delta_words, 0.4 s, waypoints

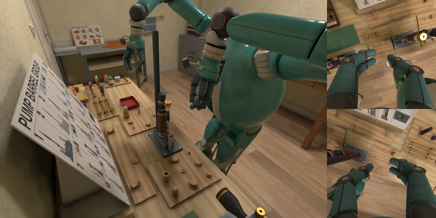R -148 284 806, -16 97 -18, -78 -2 63, 36, tips 0 -27 146, 12 26 147, -12 26 146. L 96 284 483, -26 97 -4, -15 0 99, 25, tips 0 22 145, 12 -20 147, -12 -20 146. Base. Camera 617, -1 54 84, 100 1 0

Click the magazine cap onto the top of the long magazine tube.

R left 1 up 1 away 10 tipnear 1 cw 3 open 1t500501500i500499500m500501501 L near 1 tipaway 0 close 1t500500500i500500500m500500500 B500500500
